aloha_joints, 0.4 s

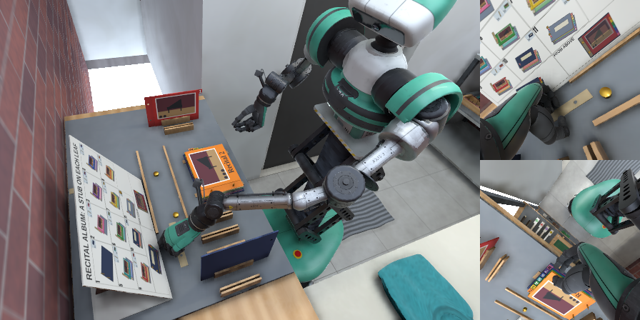R joints -5 34 -22 143 12 -100 -143, 364 -188 113, 88 1 -47, -47 -5 -88, 11, tips 15 34 124, 23 61 125, 6 60 125, -10 41 65, -22 39 59. L joints 65 18 -74 43 45 -43 36, 685 164 7, 0 0 -100, -100 0 0, 11, tips 18 -28 106, 17 -66 107, 6 -44 74, -10 -40 66, -22 -38 59. Torso joints 323. Base. Camera 750 581 868, -33 -59 -74, -92 37 11
[1.139, 0.317, -1.290, 0.757, 0.794, -0.749, 0.626, 0.12, 0.018, -0.028, 0.106, 0.017, -0.066, 0.107, 0.006, -0.044, 0.074, -0.010, -0.040, 0.066, -0.022, -0.038, 0.059, -0.086, 0.589, -0.387, 2.497, 0.214, -1.741, -2.493, 0.12, 0.015, 0.034, 0.124, 0.023, 0.061, 0.125, 0.006, 0.060, 0.125, -0.010, 0.041, 0.065, -0.022, 0.039, 0.059, 0.323, 0.000, 0.000, 0.000]

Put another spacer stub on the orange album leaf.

[1.136, 0.312, -1.292, 0.747, 0.798, -0.747, 0.620, 0.04, 0.017, -0.032, 0.106, 0.018, -0.060, 0.107, 0.006, -0.044, 0.075, -0.010, -0.040, 0.066, -0.021, -0.038, 0.059, -0.083, 0.588, -0.387, 2.495, 0.215, -1.743, -2.494, 0.11, 0.015, 0.034, 0.124, 0.023, 0.060, 0.125, 0.006, 0.060, 0.125, -0.010, 0.041, 0.065, -0.021, 0.039, 0.060, 0.323, 0.000, 0.000, 0.000]
